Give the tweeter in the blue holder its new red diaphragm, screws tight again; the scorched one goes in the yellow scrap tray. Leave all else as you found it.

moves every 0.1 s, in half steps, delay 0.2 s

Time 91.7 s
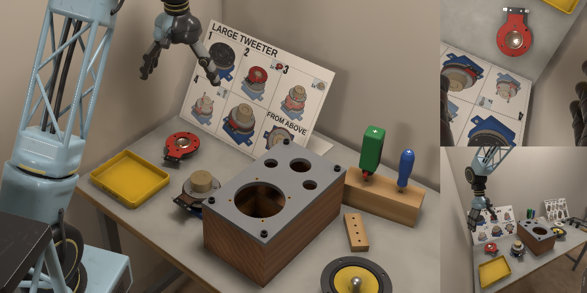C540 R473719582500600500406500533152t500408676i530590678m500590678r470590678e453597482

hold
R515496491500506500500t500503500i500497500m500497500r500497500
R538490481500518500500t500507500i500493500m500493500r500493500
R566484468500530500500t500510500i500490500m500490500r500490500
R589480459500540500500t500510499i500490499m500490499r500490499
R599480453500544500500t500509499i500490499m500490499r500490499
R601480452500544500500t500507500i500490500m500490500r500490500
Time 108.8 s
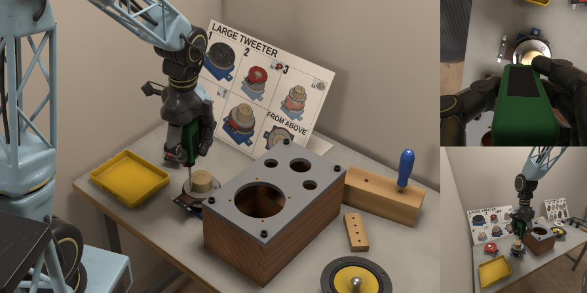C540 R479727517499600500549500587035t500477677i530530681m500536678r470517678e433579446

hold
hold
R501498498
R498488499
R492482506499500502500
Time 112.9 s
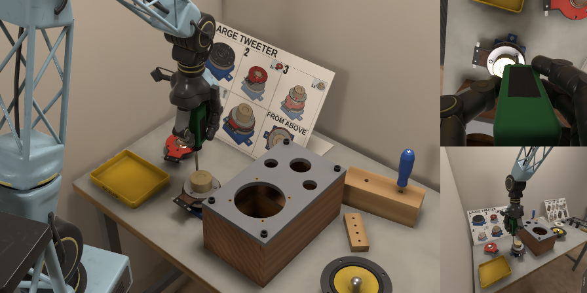C540 R483727531499600501549500587035t500477677i530530681m500536679r470517678e438583457

R500510500
hold
hold
R500510500
hold
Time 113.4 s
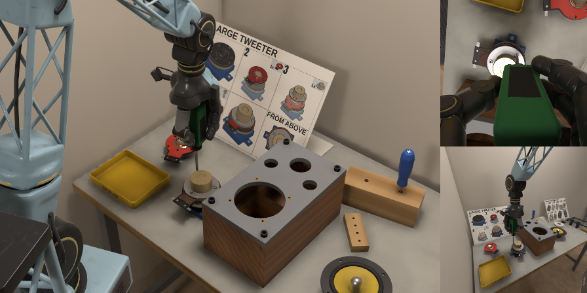C540 R483727531499600501549500587035t500477677i530530681m500536679r470517678e438583457

R500510500
hold
R498510499
hold
R500510500
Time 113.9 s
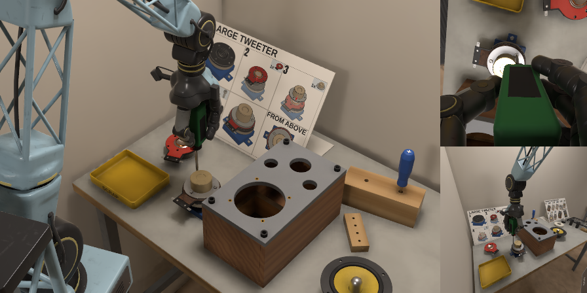C540 R483727531499600501549500587035t500477677i530530681m500536679r470517678e438583457

R500508500
hold
R500510500
hold
hold
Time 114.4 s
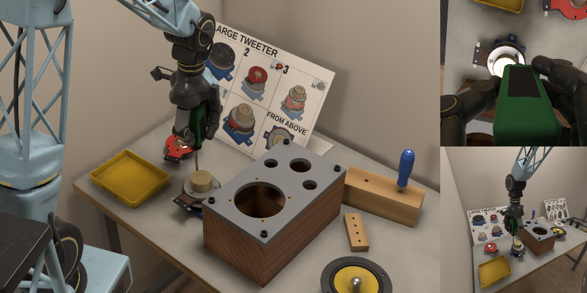C540 R483727531499600501549500587035t500477677i530530681m500536679r470517678e438582456

hold
R500500500
R502490501
R517484505
R533480507502500501500
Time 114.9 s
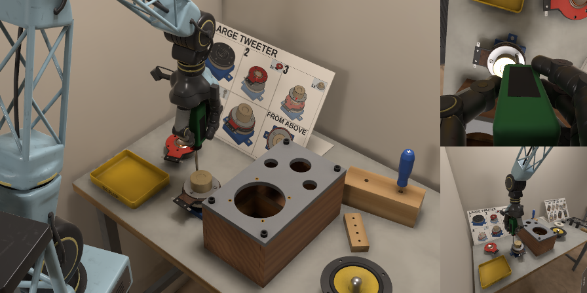C540 R483727531499600501549500587036t500477677i530530681m500536679r470517678e438582456

R550488492
R557494471
R540498450
R517500444
R498506458
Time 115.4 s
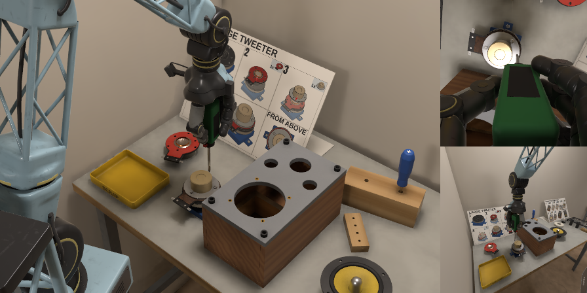C540 R494724528498600501549500587036t500477677i530530681m500536679r470517678e441582455

R497512479
R498512493
hold
hold
hold
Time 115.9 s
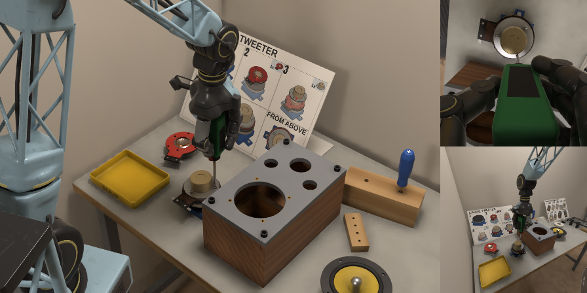C540 R494726521498600501549500587036t500477677i530530681m500536679r470517678e440582452

hold
R499502502499500498500
R501508502
R501510502498502499500
R502510501
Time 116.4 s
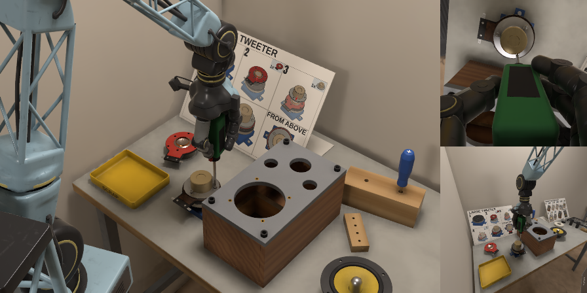C540 R494727521499600501549500587036t500477677i530530681m500536679r470517678e440582453

R500510500500500500500
hold
hold
hold
hold
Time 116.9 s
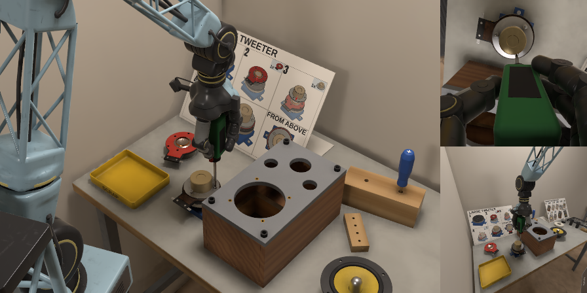C540 R494728521499600500549500587035t500477677i530530681m500536679r470517678e441582454

hold
R501508498
hold
hold
hold
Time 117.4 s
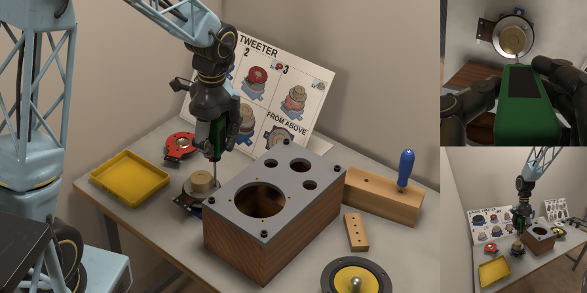C540 R494727521499600500549500587035t500477677i530530681m500536679r470517678e441582454

hold
hold
R498508499
hold
hold
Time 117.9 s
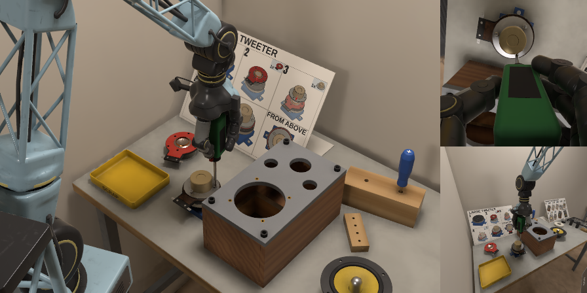C540 R494727521499600501549500587035t500477677i530530681m500536679r470517678e441582454

hold
hold
hold
hold
R501510498
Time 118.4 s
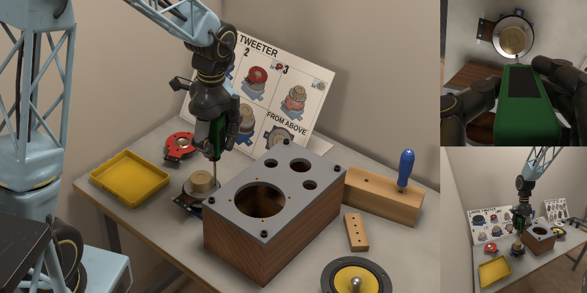C540 R494727521499600501549500587035t500477677i530530681m500536679r470517678e440582453

hold
R500508500
hold
R500510500
hold
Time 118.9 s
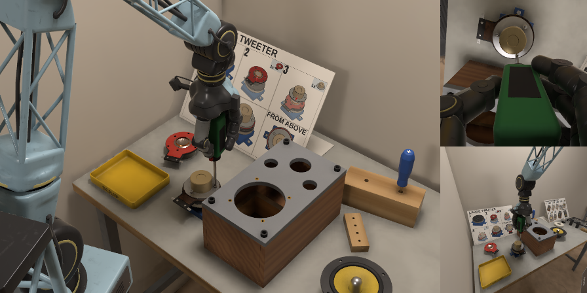C540 R494727521499600501549500587035t500477677i530530681m500536679r470517678e440582453

hold
hold
hold
hold
hold
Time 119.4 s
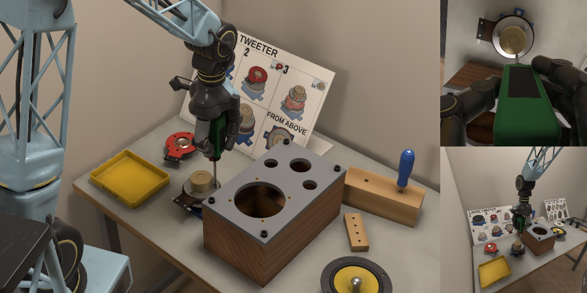C540 R494727521499600500549500587035t500477677i530530681m500536679r470517678e440582453

hold
hold
hold
hold
R501498498
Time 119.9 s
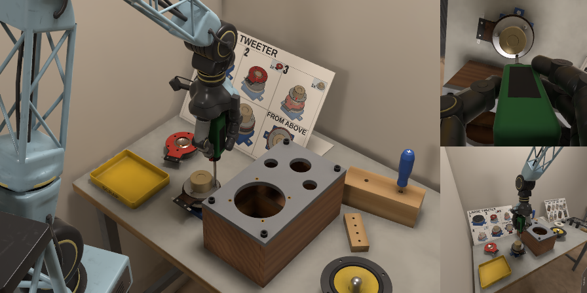C540 R494727521499600500549500587035t500477677i530530681m500536679r470517678e440582453

R501486498
R500464500
R502442501
R516424500
R533416500
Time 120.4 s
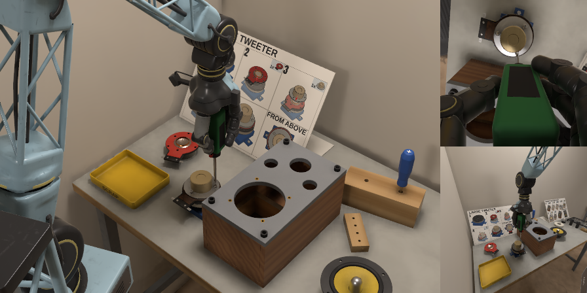C540 R494722521499600500549500587036t500477677i530530681m500536679r470517678e439581451

R558420501
R578430502
R592446503
R598458505
R602468504
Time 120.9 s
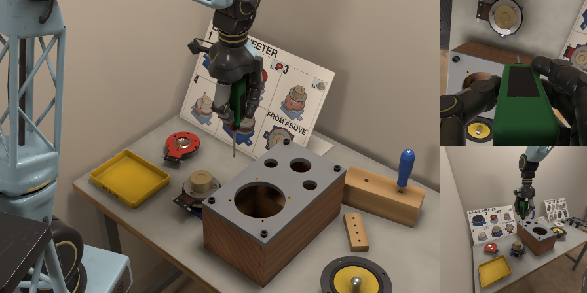C540 R508702522499600500549500587036t500477677i530530681m500536679r470517678e437580446

R604478504501500498500
R607488503
R607494503
R607502503
R607508503
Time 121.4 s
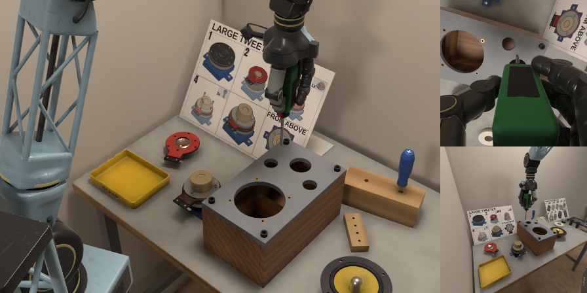C540 R536696523499600500549500587036t500477677i530530681m500536679r470517678e450585455

R604516504
R603524502
R601534501
R597542502
R590552503
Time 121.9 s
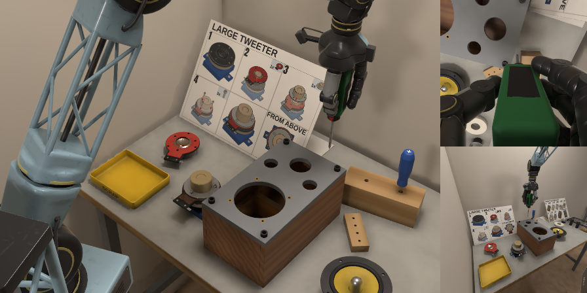C540 R564700524499600500549500587036t500477677i530530681m500536679r470517678e469595466

R580560504
R562562502
R543558501
R522544502
R508530502
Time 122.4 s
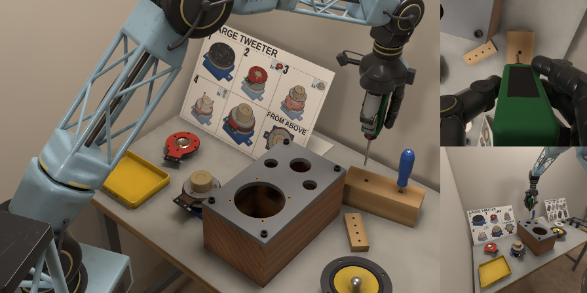C540 R585715524499600500549501587036t500477677i530530681m500536679r470517678e488610473

R500514500
hold
hold
hold
hold
R497504503
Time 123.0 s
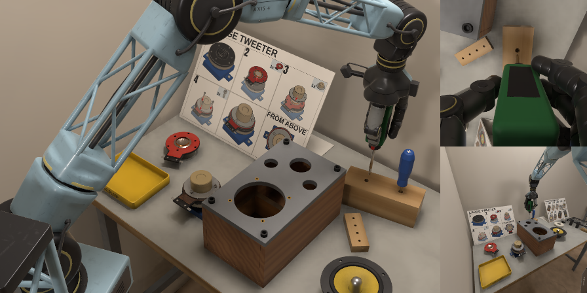C540 R588721525500600501549500587036t500477677i530530681m500536679r470517678e491613474

R494512507
R495516505
R498514501
R500512500
R500510500
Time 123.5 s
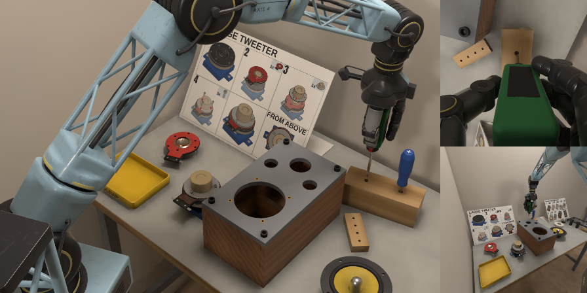C540 R587724526500600501549500587036t500477677i530530681m500536679r470517678e491614475

R498508499
R498506499
R498506499
R500506500
R500508500
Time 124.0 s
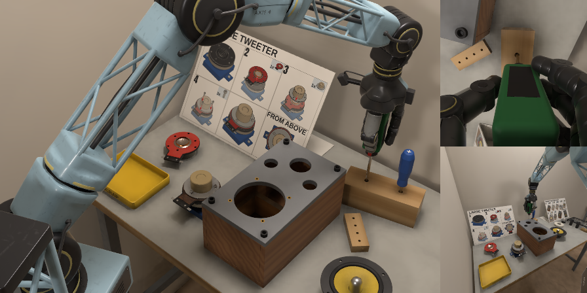C540 R587727526500600501549500587036t500477677i530530681m500536679r470517678e492615476

R500514500
R500526500
R500534500
R498540499
R498542499
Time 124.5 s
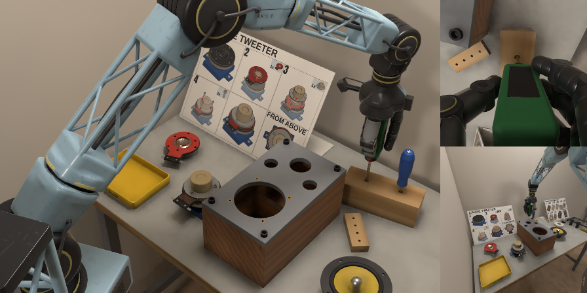C540 R587732526500600501549500587036t500477677i530530681m500536679r470517678e493616476

R498534499
R500522500
R500512500
R500506500
hold
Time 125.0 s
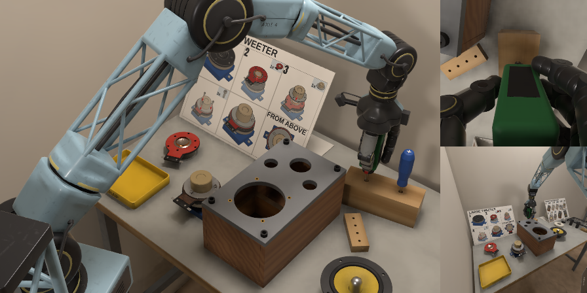C540 R587741526500600501549500587036t500477677i530530681m500536679r470517678e496620478

hold
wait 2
Rt500498499i500512500m500510500r500510500
Rt500484499i500513500m500514500
Rt500486498i500514500m500515500r500511500
R498500499t500484499i500512500m500511500r500512501
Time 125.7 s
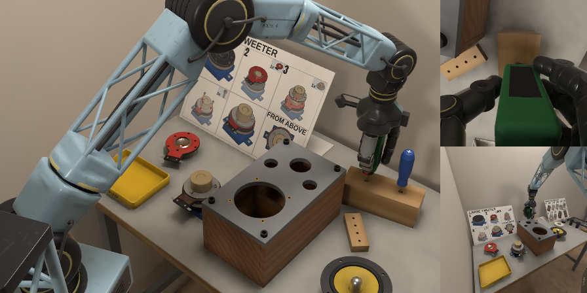C540 R587742526500600501549500587040t500476677i530534681m500540679r470522678e496620478

Rt500488499i500504498m500501499r500512500
R500502500t500494500i500500498m500496499r500512500
Rt500498500i500498498r500510500
Rt500501500m500497500r500507500
Ri500500499
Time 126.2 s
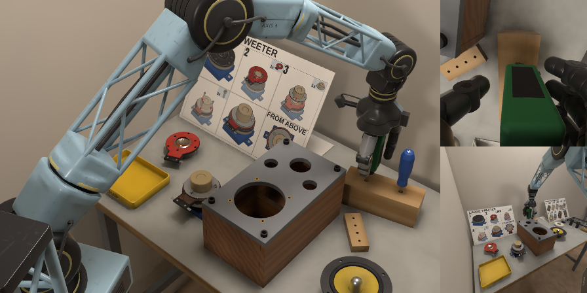C540 R587742526500600501549500587067t500458676i530545679m500549678r470539678e496620478

hold
hold
R501488502t500495500m500498500
R503474505
R502454507
R503442505
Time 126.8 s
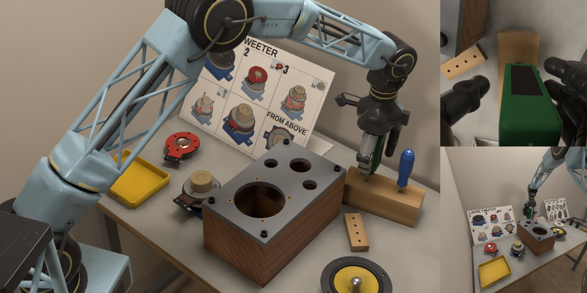C540 R587741526500600501549500587066t500457676i530544678m500546678r470544678e496620478

R501436502
R499436502
R500430500
R496426499
R484438500499494502500
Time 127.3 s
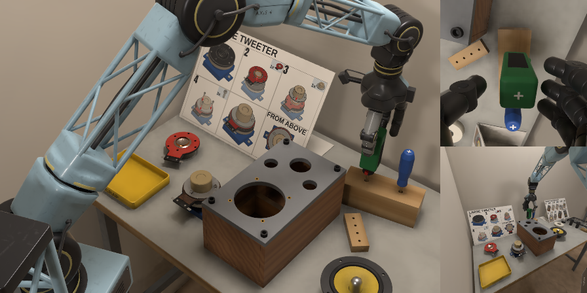C540 R587725527500600501549499587068t500454676i530544678m500545678r470544678e493615476

R465462501499488502500
R438484500498478499500
R414498498498470499500
R402504497500466500500
R402508497500464500500
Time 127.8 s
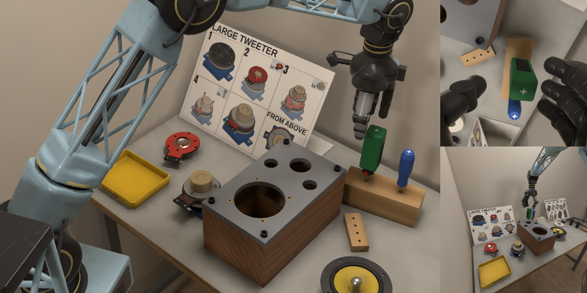C540 R578714527500600500538500592068t500454676i530544678m500545678r470544678e485608472

R399510499499462502500
R397510498499464502500
R400512497499464502500
R399514499499464502500
R399516499498464499500
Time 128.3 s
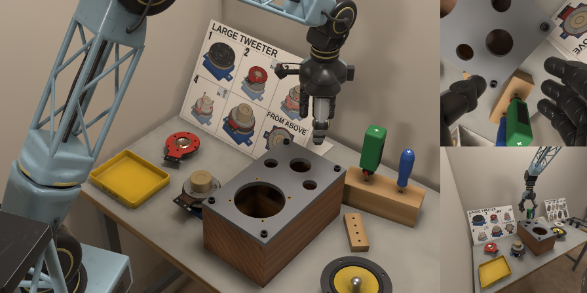C540 R551717526500600501505499600068t500454676i530544678m500545678r470544678e470595465

R399516501498464499500
R399516499499464502500
R399520499499464502500
R399524499499464502500
R399528499499464502500
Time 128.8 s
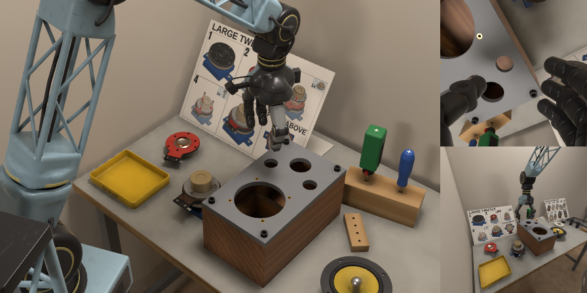C540 R524721525500600500471500596068t500454676i530544678m500545678r470544678e457588458

R402532497500464500500
R403540498500466500500
R407550499499468502500
R419562500499472502500
R442566499499478502500
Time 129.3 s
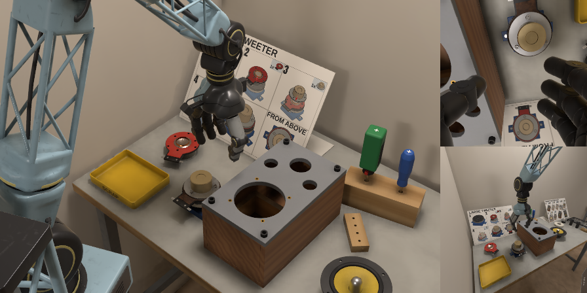C540 R497730525501600500442500581068t500454676i530544678m500545678r470544678e448584455

R465562499500486500500
R484550500
R494534500
R498516499
hold
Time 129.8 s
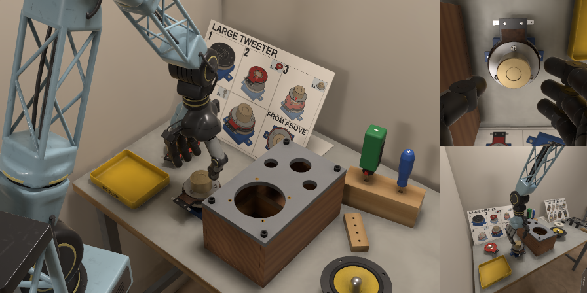C540 R486746525501600500431501572068t500454676i530544678m500545678r470544678e450587461

hold
hold
R505516497
R507532496
R507542498
R504540499
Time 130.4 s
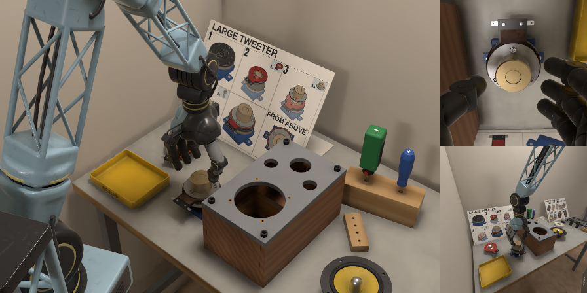C540 R486748525501600500431500572068t500454676i530544678m500545678r470544678e452588463

R500530500
R500520500
hold
R500502500
hold
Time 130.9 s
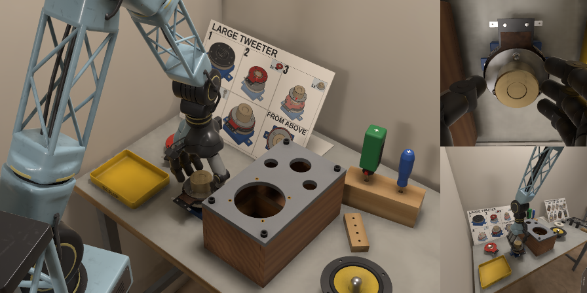C540 R487757524500600500431500572068t500454676i530544678m500545678r470544678e457591469

hold
Rt500503500i500496500m500497500r500497500
Rt500507500i500493500m500493500r500493500
Rt500510500i500490500m500490500r500490500
Rt500512500i500489500m500489500r500489500
Rt500508500i500494500m500499500r500493500
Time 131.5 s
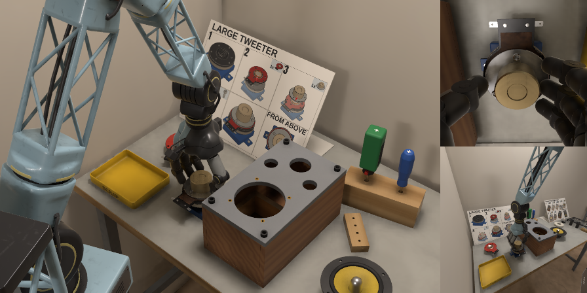C540 R487758524500600500431500572060t500458676i530540678m500541678r470540678e457592469

Rt500504498i500499499m500498499r500499499
Rt500513496i500496498m500491498r500496498
Rt500523492i500490497m500484497r500491497
Rt500524491i500490497m500483496r500490497
Rt500526491i500488498m500477495r500488498
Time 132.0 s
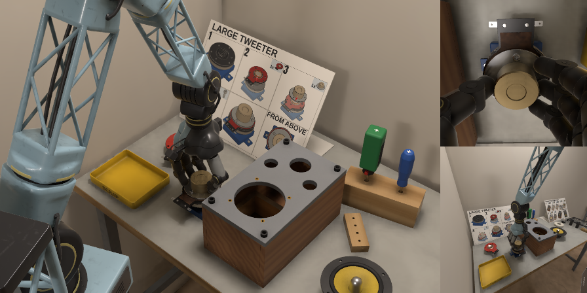C540 R487758524500600500431500572049t500467675i530531677m500539678r470531677e457592469

Ri500490498m500473494
R500500500500498500500
Rt500525491i500493498
R500500500500500500500r500494498
Rt500524492r500495499
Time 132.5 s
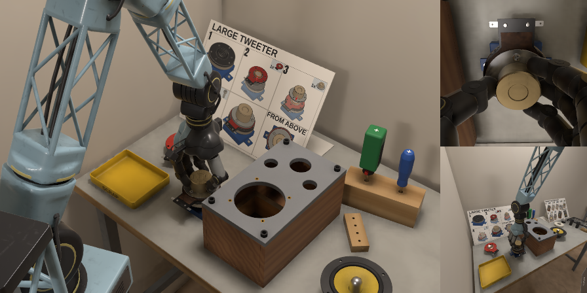C540 R487758524500600500430500572047t500469674i530523676m500540678r470523676e457592469

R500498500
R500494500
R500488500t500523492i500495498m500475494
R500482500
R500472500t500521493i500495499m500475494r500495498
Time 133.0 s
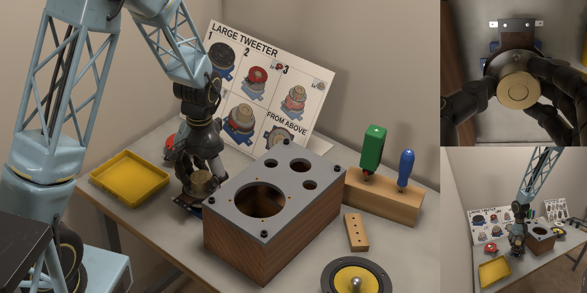C540 R487757524500600500431500572047t500469675i530523676m500540679r470524676e457591469

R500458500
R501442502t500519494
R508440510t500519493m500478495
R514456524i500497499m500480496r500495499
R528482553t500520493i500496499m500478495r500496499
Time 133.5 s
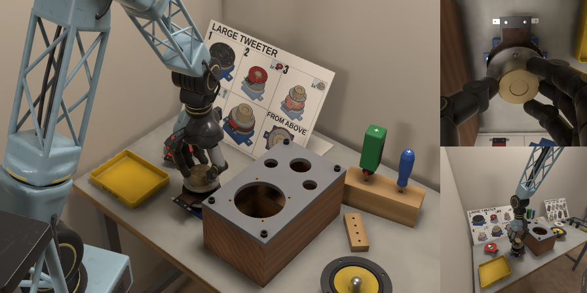C540 R487747525501600500431500572047t500471675i530522676m500541679r470524676e452588463

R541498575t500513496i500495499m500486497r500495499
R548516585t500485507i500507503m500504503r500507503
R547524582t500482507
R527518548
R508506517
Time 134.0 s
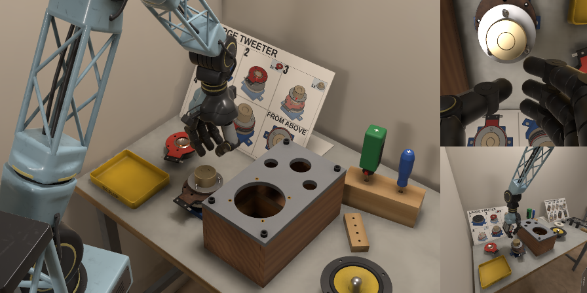C540 R497746542500600500431500572018t500482673i530522677m500523677r470523677e458592470

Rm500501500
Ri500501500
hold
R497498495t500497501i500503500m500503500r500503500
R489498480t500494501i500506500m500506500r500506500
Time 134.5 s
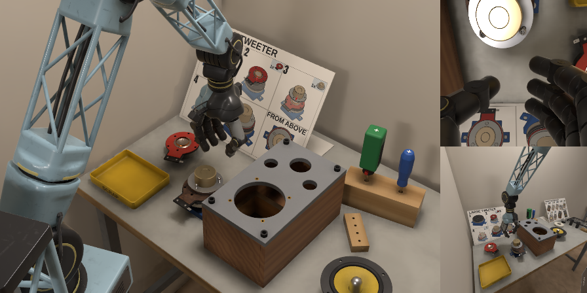C540 R499748546500600500431500572033t500471675i530527678m500527678r470527678e461596475

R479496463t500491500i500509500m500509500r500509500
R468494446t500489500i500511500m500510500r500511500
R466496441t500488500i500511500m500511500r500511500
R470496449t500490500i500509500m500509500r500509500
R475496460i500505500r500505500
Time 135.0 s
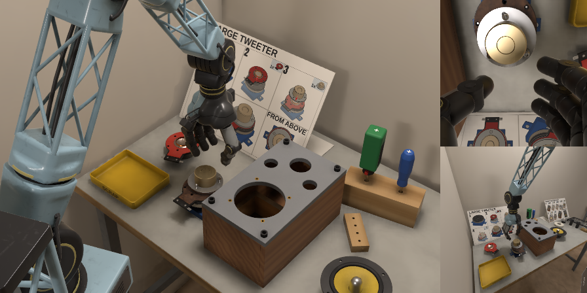C540 R494747537500600501431500572053t500461676i530538678m500537678r470538678e458592470

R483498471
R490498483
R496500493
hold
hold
